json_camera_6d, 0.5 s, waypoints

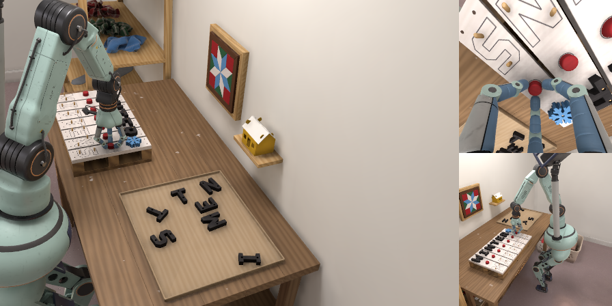R -434 -35 1664, -10 81 58, 71 -35 61, 27, tips 0 -21 146, 18 10 146, -19 10 146. Base. Camera 1077, 9 -81 -58
{"arm": {"position": [-0.434, -0.035, 1.664], "rotation": [-0.696, -0.471, 0.542, 0.712, -0.352, 0.608], "gripper": 0.027, "thumb": [0.000, -0.021, 0.146], "index": [0.018, 0.010, 0.146], "middle": [-0.019, 0.010, 0.146]}, "base": [0.000, 0.000, 0.000]}

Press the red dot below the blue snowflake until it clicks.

{"arm": {"position": [-0.432, -0.050, 1.654], "rotation": [-0.696, -0.471, 0.542, 0.712, -0.353, 0.607], "gripper": 0.028, "thumb": [0.000, -0.022, 0.147], "index": [0.020, 0.011, 0.146], "middle": [-0.019, 0.011, 0.147]}, "base": [0.000, 0.000, 0.000]}
